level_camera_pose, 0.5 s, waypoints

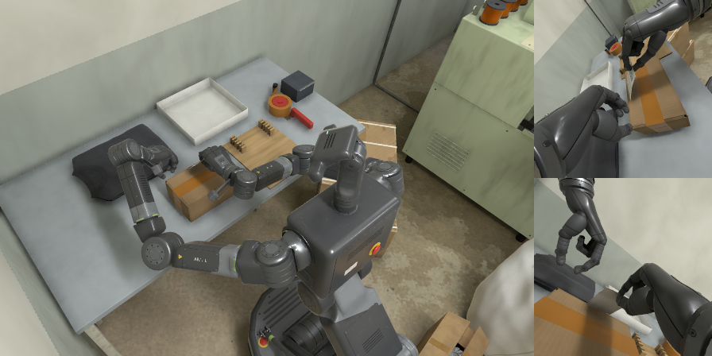R -173 1049 909, -46 70 54, -46 -71 53, 0, tips 15 42 123, 16 55 124, 6 44 66, -10 42 58, -21 41 53. L -293 1061 862, 4 100 4, -55 6 -83, 20, tips 15 -30 125, 24 -64 125, 6 -65 125, -10 -40 66, -21 -39 60. Base. Camera 2049, 4 78 62, 100 -5 0
R457762477454570554454429553000t500500500i500500500m500500500r500500500l500500500 L427765465504600504445506417020t500500500i500500500m500500500r500500500l500500500 B500500500

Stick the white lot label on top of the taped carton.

R462776471454571554454429554000t500501500i500499500m500500502r500500502l500500501 L447770483504600504444506417020
